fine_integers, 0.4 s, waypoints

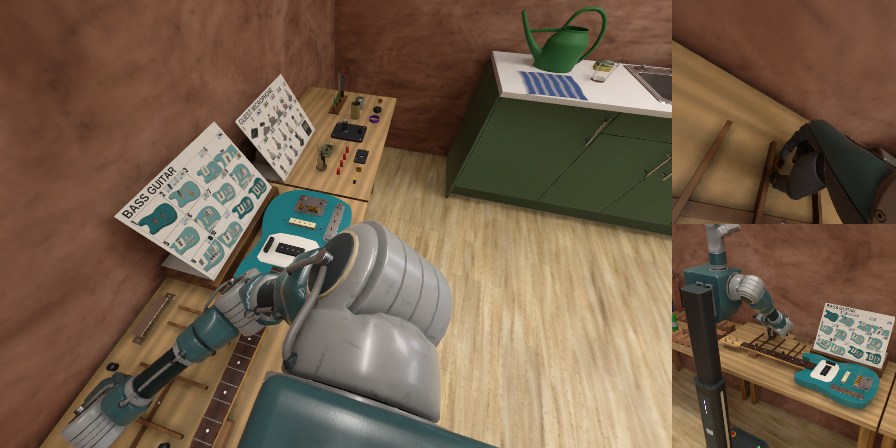R 570 47 18, 0 0 -100, 98 -20 0, 14, tips 16 27 125, 16 67 126, 7 44 74, -10 41 66, -21 39 59. Base. Head -74 53. Camera 74 -73 769, 16 -58 -80, -96 -27 0
57047,4712,1761,-24330,-19855,-47,1371,1554,2659,12485,1554,6708,12560,661,4351,7382,-1020,4067,6588,-2116,3933,5928,0,0,0,-12990,9210

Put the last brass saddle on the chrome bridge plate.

57057,4695,1777,-24334,-19852,-46,0,1454,3623,12492,1558,5756,12569,657,4359,7400,-1028,4068,6537,-2144,3935,5859,-11,-14,1,-12987,9210
